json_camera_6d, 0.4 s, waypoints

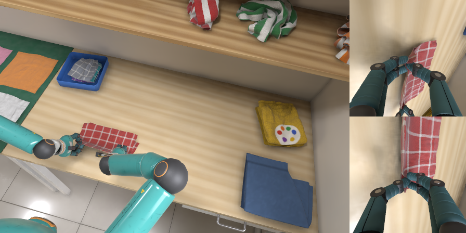R -237 170 1091, -4 1 100, 19 -98 1, 0, tips 0 -4 142, 12 6 144, -12 7 145. L -433 124 1108, 15 3 99, 21 -98 0, 0, tips 0 5 142, 12 -7 144, -12 -6 144. Base. Camera 1842, 6 -53 -84
{"right": {"position": [-0.237, 0.170, 1.091], "rotation": [-0.980, -0.195, -0.034, 0.195, -0.981, 0.013], "gripper": 0.000, "thumb": [0.000, -0.004, 0.142], "index": [0.012, 0.006, 0.144], "middle": [-0.012, 0.007, 0.145]}, "left": {"position": [-0.433, 0.124, 1.108], "rotation": [-0.966, -0.205, 0.157, 0.207, -0.978, -0.003], "gripper": 0.000, "thumb": [0.000, 0.005, 0.142], "index": [0.012, -0.007, 0.144], "middle": [-0.012, -0.006, 0.144]}, "base": [0.000, 0.000, 0.000]}

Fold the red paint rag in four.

{"right": {"position": [-0.240, 0.188, 1.089], "rotation": [-0.980, -0.195, -0.033, 0.195, -0.981, 0.009], "gripper": 0.000, "thumb": [0.000, 0.015, 0.129], "index": [0.012, -0.010, 0.135], "middle": [-0.012, -0.010, 0.136]}, "left": {"position": [-0.436, 0.142, 1.106], "rotation": [-0.966, -0.206, 0.157, 0.206, -0.978, -0.012], "gripper": 0.000, "thumb": [0.000, -0.015, 0.129], "index": [0.012, 0.011, 0.136], "middle": [-0.012, 0.011, 0.135]}, "base": [0.000, 0.000, 0.000]}
